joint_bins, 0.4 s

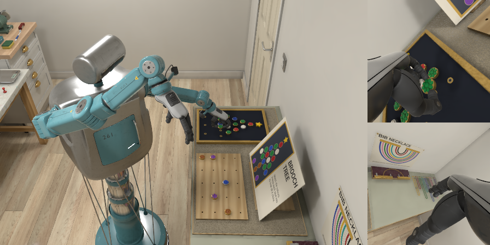R joints 122 -15 -54 38 55 -106 46, 505 56 621, 0 0 -100, 100 0 0, 96, tips 15 -12 123, 21 106 124, 4 106 125. L joints -45 19 52 108 37 -51 15, 130 611 53, 0 -1 -100, -66 -75 0, 14, tips 17 -26 107, 18 -66 108, 7 -45 63. Torso joints 457. Base. Camera 1201 -436 1386, -61 45 -65, 61 79 -3

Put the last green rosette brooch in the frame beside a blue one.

128 128 128 128 128 128 128 255 128 128 128 128 128 128 128 128 128 128 129 130 123 130 129 128 0 128 128 128 128 128 128 128 128 128 128 128 128 128
